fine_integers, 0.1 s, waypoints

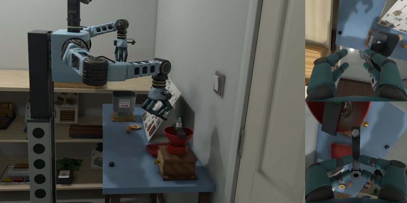R 428 -344 208, -1 0 -100, -92 -40 1, 8, tips 19 -12 108, 19 12 108, -19 17 108, -19 -18 109. L 312 408 336, 0 0 -100, 23 -97 0, 37, tips 19 27 131, 19 -27 131, -19 -26 131, -19 26 131. Base. Camera 183 -1693 653, 16 95 -27, 99 -15 6
42848,-34407,20767,26150,-17215,-120,837,1850,-1241,10794,1857,1216,10787,-1857,1738,10838,-1857,-1802,10853,31185,40775,33626,31179,3659,-40,3714,1894,2657,13111,1857,-2677,13078,-1857,-2616,13060,-1857,2648,13131,0,0,0

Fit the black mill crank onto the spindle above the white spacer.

45143,-37258,22060,23818,-20200,-43,0,1850,-760,10506,1857,446,10297,-1857,855,10340,-1857,-922,10354,31166,40801,33618,31210,3485,-17,3728,1892,2706,13114,1857,-2697,13077,-1857,-2569,13055,-1857,2662,13088,22,-36,-3
